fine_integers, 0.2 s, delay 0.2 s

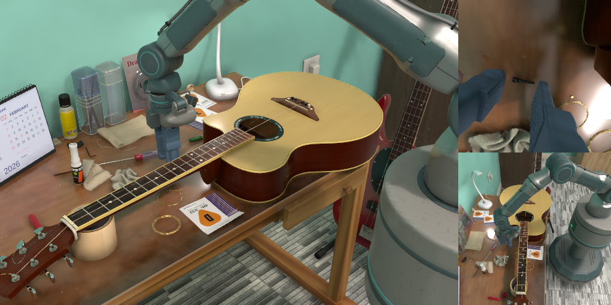R 595 255 38, -14 4 -99, -96 23 15, 33. Camera -293 861 786, 62 -55 -56, -66 -76 1
59456,25466,3795,18808,-23944,-1801,3300

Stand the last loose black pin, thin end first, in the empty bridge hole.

59059,25301,1474,18890,-23843,-1798,3300
